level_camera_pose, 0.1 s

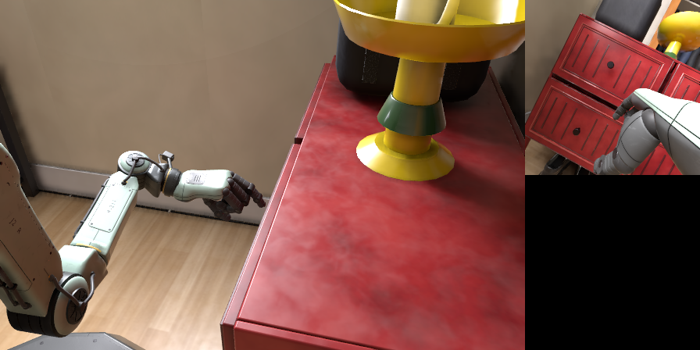R -57 656 825, 57 82 7, 81 -55 -22, 57, tips 20 4 149, 20 108 150, 8 52 89, -13 49 80. Camera 870, -1 56 83, 100 1 0
R486664456557582507581445478057t500500500i500500500m500500500r500500500

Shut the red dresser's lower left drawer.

done
